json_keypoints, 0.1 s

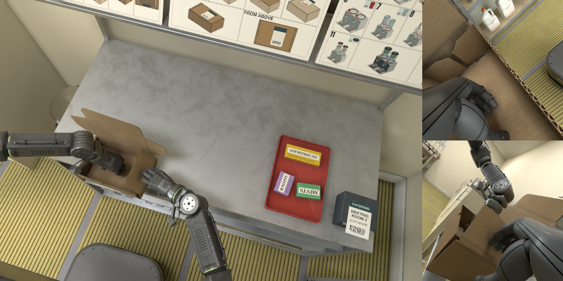R 455 -142 811, 17 52 -84, 27 79 55, 48, tips 12 10 104, 18 70 106, 3 70 105, -10 71 102, -23 72 92. L 475 35 741, -1 30 -95, -3 95 30, 35, tips 13 -15 105, 18 -63 105, 3 -63 105, -11 -64 102, -23 -65 91. Base. Camera 248 -393 1829, 38 9 -92, 28 -96 2
{"right": {"points": [434.5, -204.4, 911.2, 446.4, -169.4, 792.1, 464.5, -115.4, 829.2], "thumb": [12.4, 9.6, 104.1], "index": [17.9, 69.9, 105.6], "middle": [3.2, 70.4, 105.2], "ring": [-10.3, 71.2, 102.3], "little": [-23.0, 72.3, 91.8]}, "left": {"points": [475.9, -0.6, 855.5, 474.3, 61.6, 749.3, 475.9, 9.1, 732.8], "thumb": [12.7, -15.5, 104.6], "index": [17.7, -63.1, 104.6], "middle": [3.4, -63.2, 105.0], "ring": [-10.5, -63.6, 102.2], "little": [-22.9, -65.0, 91.5]}, "base": [0.0, 0.0, 0.000]}

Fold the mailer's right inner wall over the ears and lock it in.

{"right": {"points": [437.4, -190.0, 902.7, 450.5, -147.7, 786.2, 466.5, -95.5, 826.8], "thumb": [12.7, 10.4, 104.2], "index": [17.7, 70.6, 105.3], "middle": [3.2, 69.1, 105.1], "ring": [-10.4, 69.2, 102.3], "little": [-23.0, 70.5, 91.8]}, "left": {"points": [475.6, -0.7, 846.1, 473.6, 68.5, 742.6, 475.5, 5.4, 721.7], "thumb": [12.9, -15.5, 104.5], "index": [18.5, -85.6, 103.6], "middle": [3.3, -63.7, 105.4], "ring": [-10.3, -62.8, 102.1]}, "base": [0.2, 0.0, 0.000]}
